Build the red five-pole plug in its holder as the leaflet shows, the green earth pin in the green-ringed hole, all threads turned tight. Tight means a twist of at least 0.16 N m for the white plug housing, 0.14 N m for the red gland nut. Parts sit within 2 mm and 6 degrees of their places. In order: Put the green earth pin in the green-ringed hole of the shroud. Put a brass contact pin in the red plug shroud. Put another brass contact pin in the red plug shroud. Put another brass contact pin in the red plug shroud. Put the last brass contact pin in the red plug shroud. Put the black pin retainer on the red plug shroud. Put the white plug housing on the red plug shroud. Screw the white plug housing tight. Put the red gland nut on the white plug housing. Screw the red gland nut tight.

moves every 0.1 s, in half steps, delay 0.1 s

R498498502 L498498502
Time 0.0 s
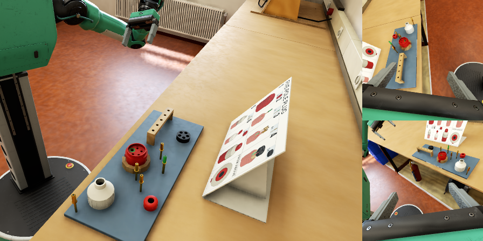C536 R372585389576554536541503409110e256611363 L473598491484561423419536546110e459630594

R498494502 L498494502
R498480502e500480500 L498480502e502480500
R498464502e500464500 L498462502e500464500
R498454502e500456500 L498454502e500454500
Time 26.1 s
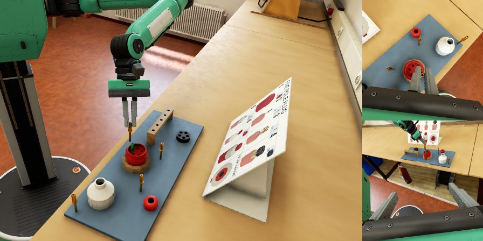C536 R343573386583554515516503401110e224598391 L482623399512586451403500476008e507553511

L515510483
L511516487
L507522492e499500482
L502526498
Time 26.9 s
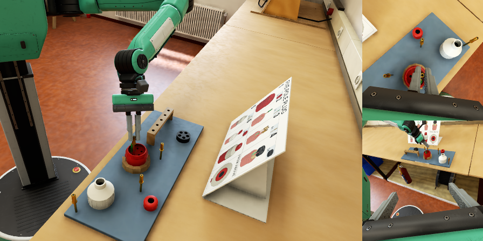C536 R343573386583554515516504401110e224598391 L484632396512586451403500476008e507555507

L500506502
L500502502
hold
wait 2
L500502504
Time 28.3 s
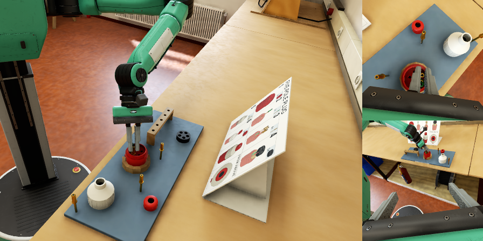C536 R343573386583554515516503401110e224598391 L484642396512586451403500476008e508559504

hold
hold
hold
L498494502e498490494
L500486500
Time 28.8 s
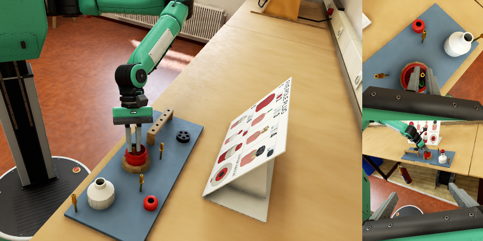C536 R343573386583554515516503401110e224598391 L485642396513586451403500475013e507559504

L503480492500502500503
L507476480500502500508
L515476461500504500500
L522480445500506500506
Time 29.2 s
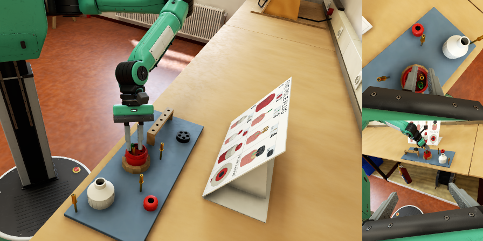C536 R343573386583554515516503401110e224598391 L485638394512586451403500476021e507557503

L525488438498506500500
L522492439498506500500e490494447
L517494455
L512494473498502498500
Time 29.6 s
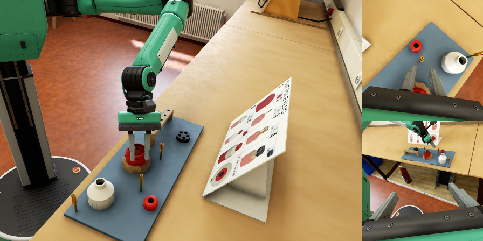C536 R343573386583554515516504401110e224598391 L491636379510586450402500481027e505555491

L505498490
L500498500500500500503
hold
hold
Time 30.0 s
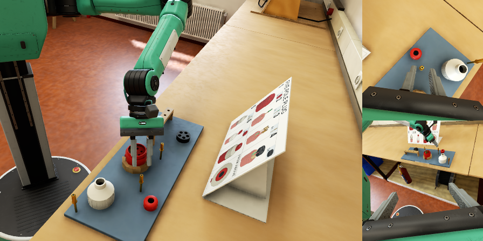C536 R343573386583554515516503401110e224598391 L492636376510586450402500481029e505556490

hold
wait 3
L502498504
hold
hold
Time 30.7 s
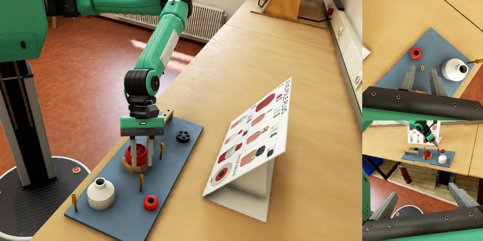C536 R343573386583554515516504401110e224598391 L492636376510586450402500481030e505556490

hold
L500504500500500500497
L500510496500500500495
L501518492
L501526490
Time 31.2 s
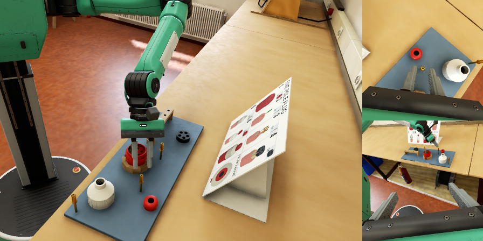C536 R343573386583554515516503401110e224598391 L493638375510586450402500481025e505557488

L501530488
L501524488498500500500
L500516494
L500508498
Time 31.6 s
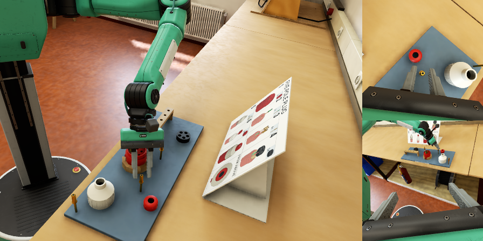C536 R343573386583554515516504401110e224598391 L493644373510586450402500481025e504560485

L500502500
hold
hold
L500498502500500500474
hold
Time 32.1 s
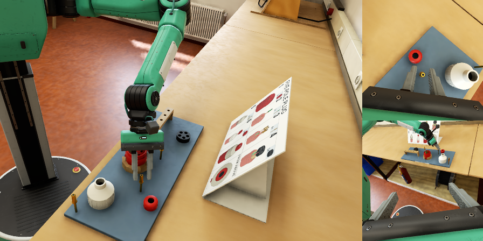C536 R343573386583554515516504401110e224598391 L493644372510586449402500481025e504560484

hold
hold
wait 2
L498492502
L498484504
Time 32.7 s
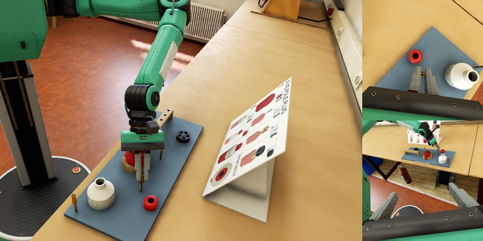C536 R343573386583554515516504401110e224598391 L493644372510586449402500481008e504560484

L497470508e500482506
L495456512e499476508
L493440520e502474522
L490432531500498500500e504472532
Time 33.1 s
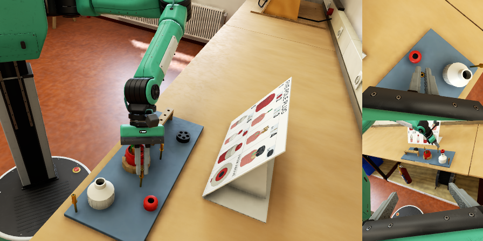C536 R343573386583554515516504401110e224598391 L493638373510586449402500481008e504557486

L485436545
L480448559500496500500
L475466570
L472480576502496500500
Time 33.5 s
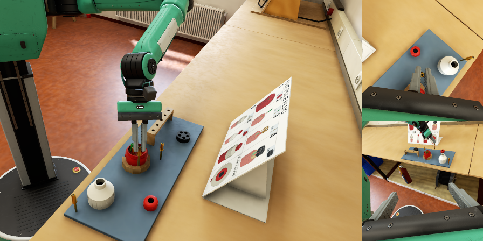C536 R343573386583554515516504401110e224598391 L489625382511585449402500479008e506551497

L475490572502494500500e504498552
L479498563e503500546
L485500545500498500500
L490500527
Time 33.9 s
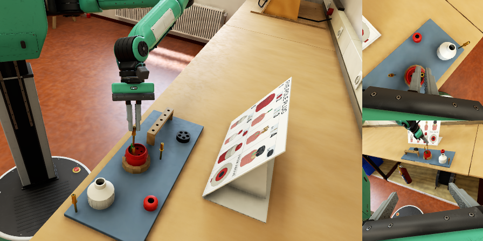C536 R343573386583554515516503401110e224598391 L484622397513586450403500476008e507551510

L495498512
hold
L498498502
hold
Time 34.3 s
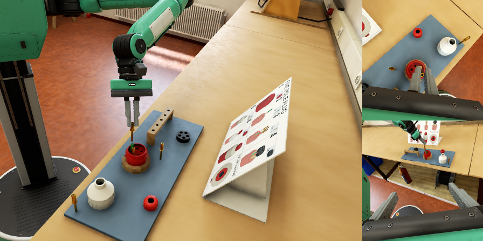C536 R343573386583554515516504401110e224598391 L483622401513586450403500475008e507552513

L500498504
L508500503
L516500501
L526504498
L534508496
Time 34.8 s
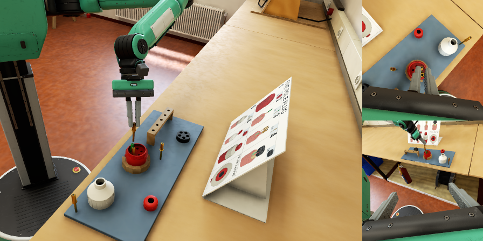C536 R343573386583554515516503401110e224598391 L484623401513586450403500476008e507553514

L528514498
L516520501
L506526502
L502526502
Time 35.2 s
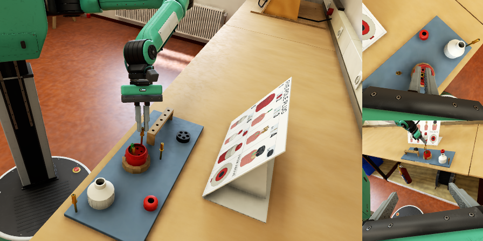C536 R343573386583554515516504401110e224598391 L490626400513586450403500476008e507554514

L500524502e501504490
L498520502e501498492
L498512502
L500506502
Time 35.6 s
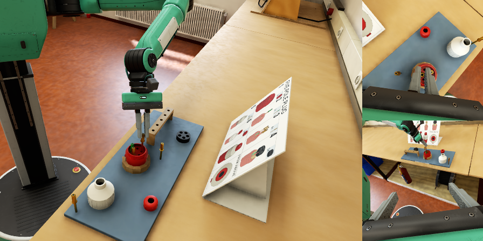C536 R343573386583554515516503401110e224598391 L490632400513586450403500476008e507556513

hold
hold
hold
L500502502
L498508502
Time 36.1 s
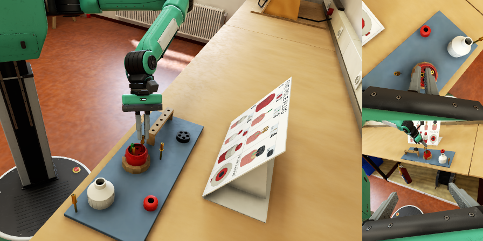C536 R343573386583554515516503401110e224598391 L491633400513586450403500476008e507556512

L498518502
L500526502
L500528502
L500526502
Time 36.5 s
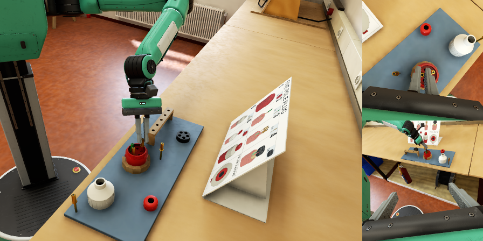C536 R343573386583554515516504401110e224598391 L490638400513586450403500476008e508558511

L500520502
L500512502500500500510
L500504502500498500505
hold
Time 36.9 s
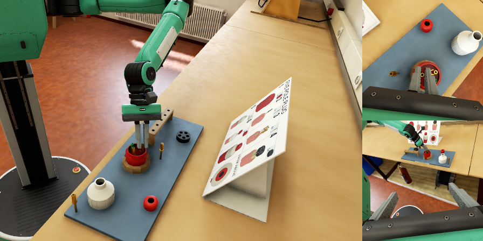C536 R343573386583554515516503401110e224598391 L491642400513586450403500475018e508560510

hold
hold
L498492502
L500486502
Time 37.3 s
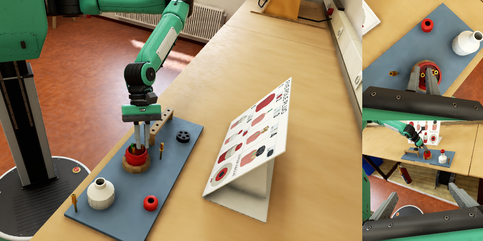C536 R343573386583554515516503401110e224598391 L490642400513586451403500475013e508559510

L504480504500498500500
L509478509500492500505
L517478515500484500500e499490510
L526480522500478500511e499488516
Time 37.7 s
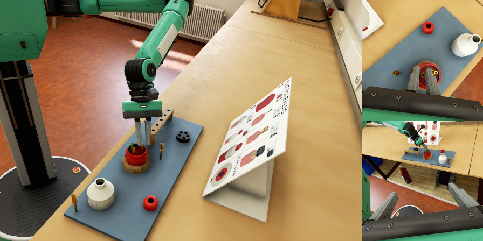C536 R343573386583554515516504401110e224598391 L492638401515586451404500471019e508558513

L534488527500472500500
L538494529502466500504
L534496529502468502500
L530496524500474500500
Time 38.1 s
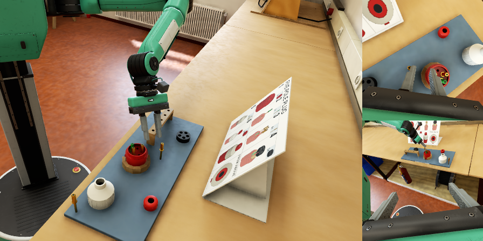C536 R343573386583554515516503401110e224598391 L500636407525586456414500450028e508558517

L521498518500482500500
L511498511502488500500
L506498506
hold
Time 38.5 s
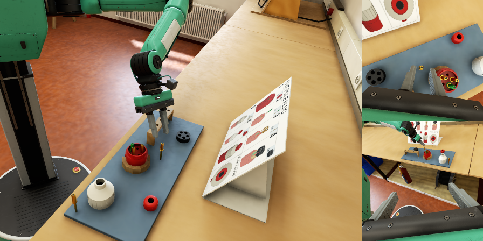C536 R343573386583554515516503401110e224598391 L504635410530587460420500439028e508559518

hold
hold
L500504500
L502510498498500500497
L504518494
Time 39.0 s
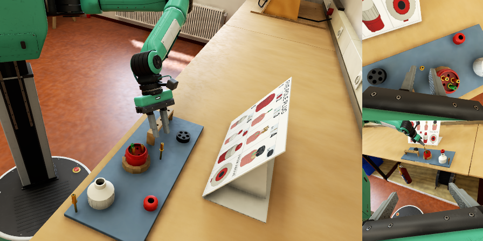C536 R343573386583554515516503401110e224598391 L504636410530587461420500439028e508559517

L507526490500500500500
L507528490
L507524490e501500480
L502516494
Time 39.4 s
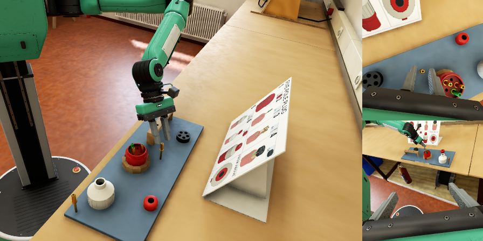C536 R343573386583554515516504401110e224598391 L506642407530587460420500439025e508560514

L502508498
hold
hold
L498498502500500500474
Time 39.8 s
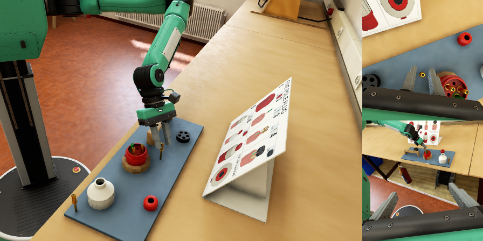C536 R343573386583554515516503401110e224598391 L507644407530587460421500439025e508560513

hold
hold
hold
hold
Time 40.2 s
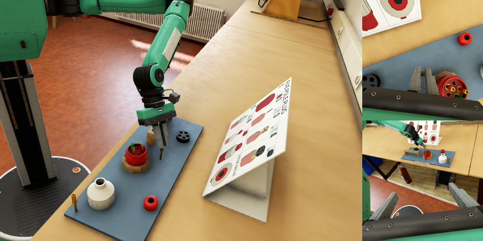C536 R343573386583554515516503401110e224598391 L506644406530587460421500439008e508560512

hold
hold
hold
L498498500
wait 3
L500492502
L498482502
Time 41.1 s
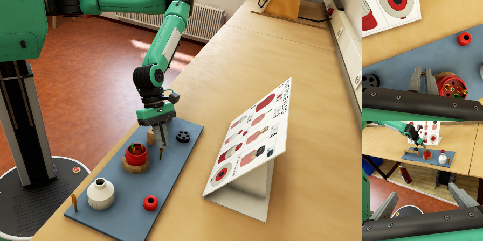C536 R343573386583554515516504401110e224598391 L506644406530587460421500439008e508560512

L492468503
L484456505500502500500
L471444508500506500500
L461436509500508500500e497478514
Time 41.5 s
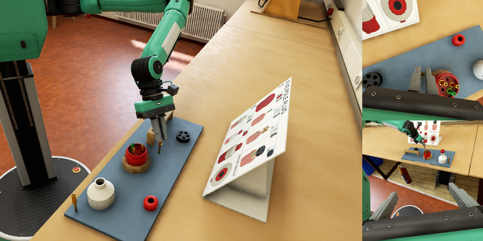C536 R343573386583554515516504401110e224598391 L504637407530587460420500440008e508559514

L457438509500508500500e497476512
L459448507500508500500e497480508
L470462504500506500500
L482476503500504500500
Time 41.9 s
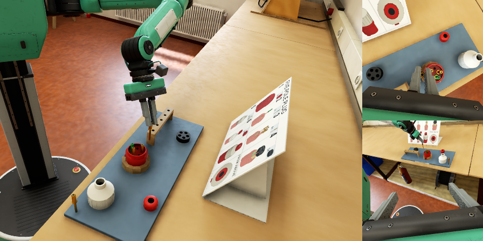C536 R343573386583554515516503401110e224598391 L495624408527587458416500445008e507554517

L492488503
hold
hold
hold
L496500494
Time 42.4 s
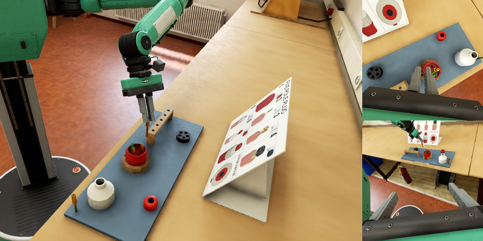C536 R343573386583554515516503401110e224598391 L494622408527587458416500446008e507554518

L493500483
L488500471
L483500461
L483504461
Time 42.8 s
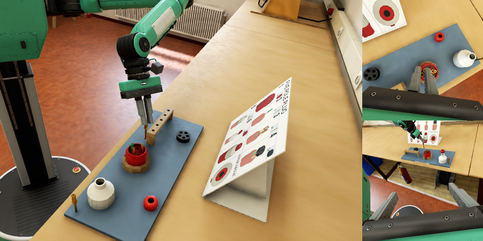C536 R343573386583554515516503401110e224598391 L492623404527587458416500446008e507553513

L486508467
L491514479
L496518494
L500520502e499502488
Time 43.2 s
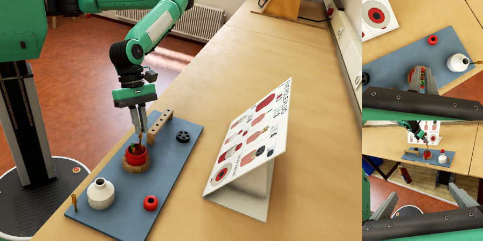C536 R343573386583554515516504401110e224598391 L489625396527587458416500446008e507552504

L500522502
L500520502
L500518502
L500512502
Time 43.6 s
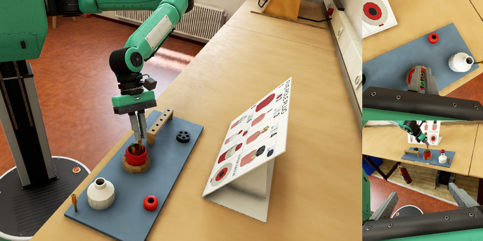C536 R343573386583554515516503401110e224598391 L489630396527586458416500446008e507553502

L498506502
hold
hold
hold
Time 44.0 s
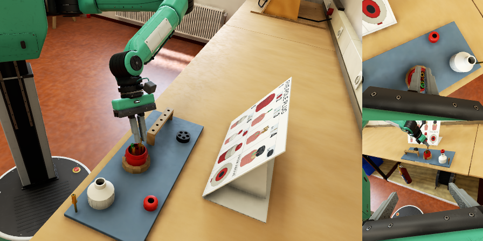C536 R343573386583554515516503401110e224598391 L489632396527587458416500446008e507554502

L500502502
L500508502
L500514504
L500518504
L500522502
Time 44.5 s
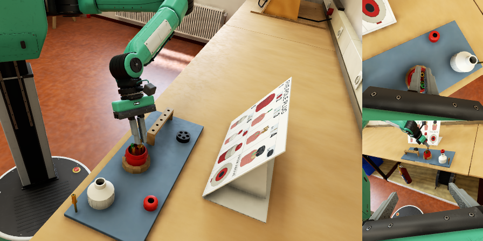C536 R343573386583554515516504401110e224598391 L489634396527586458416500447008e507556501

L500522502
L500514502
L500508502500500500510
L500504502500500500505
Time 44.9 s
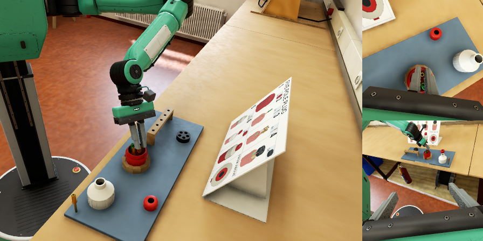C536 R343573386583554515516504401110e224598391 L489639396527587458416500446008e507558500

hold
hold
L500496502
L498492502
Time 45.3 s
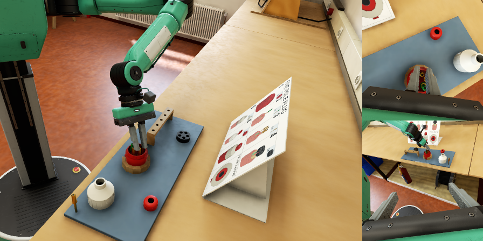C536 R343573386583554515516503401110e224598391 L490639396527587458416500446013e507558500

L496488500500502500500
L489486491500506500500e497486488
L479486480500510500504
L466486465500516500500
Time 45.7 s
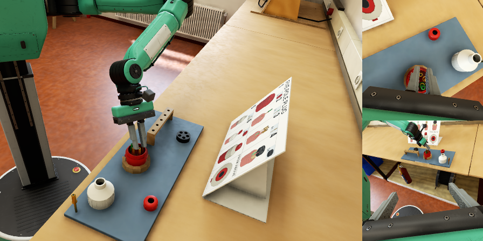C536 R343573386583554515516503401110e224598391 L488637395526587457414500448013e507556499

L453486451498524500500
L444490440498530500503e486490441
L439494435500532500506e483490433
L437496433498532498500e479496428
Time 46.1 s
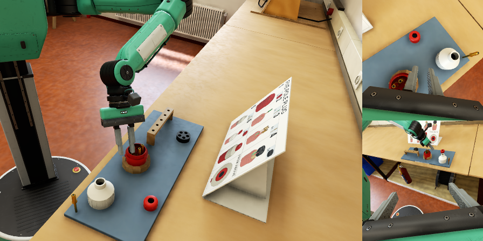C536 R343573386583554515516503401110e224598391 L477635382517586452406500467024e504554486

L435498433498534500503e477500430
L437496435498534500500e475502432
L438496437498532500500e473502434
L446496446498528500500
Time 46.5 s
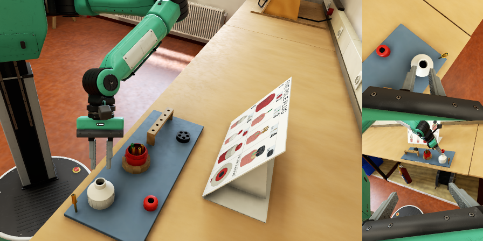C536 R343573386583554515516504401110e224598391 L465635368506586450401500489026e500553474

L457496455498522500503
L472496470498516502500
L483498485498510502500
L492498495
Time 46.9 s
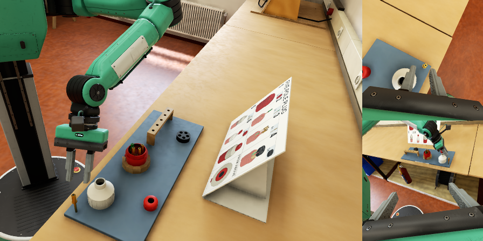C536 R343573386583554515516504401110e224598391 L455634357497586449400500507029e495554465

L498498502
L500498504500500500500
hold
hold
L500504500
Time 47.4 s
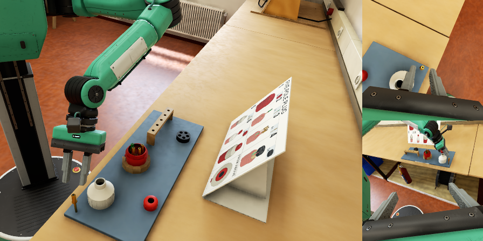C536 R343573386583554515516504401110e224598391 L454634357495586449400500508029e495555464

L500510498500500500496
L499520492
L497528488
L497530488
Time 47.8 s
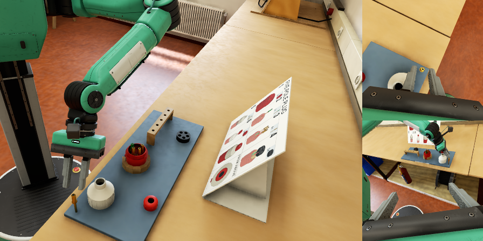C536 R343573386583554515516504401110e224598391 L454638355495586449400500509025e494556462

L497526490e489510481
L498518494e489508481
L500508496
hold
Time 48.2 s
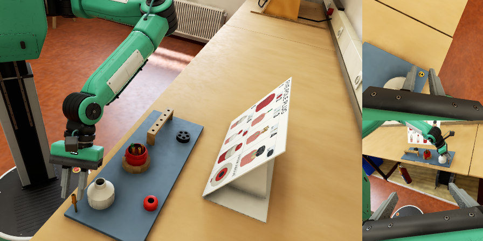C536 R343573386583554515516504401110e224598391 L453644352496586449400500508025e492560458

hold
L500498504500500500474
hold
hold
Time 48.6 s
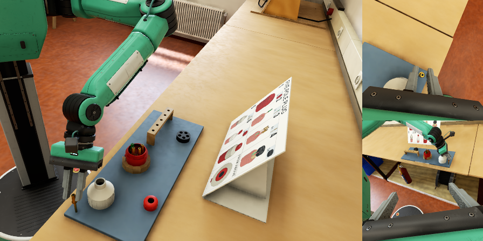C536 R343573386583554515516504401110e224598391 L453644352496586449400500508009e492560458

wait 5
L502498504
hold
hold
hold
L500492504
L502484504
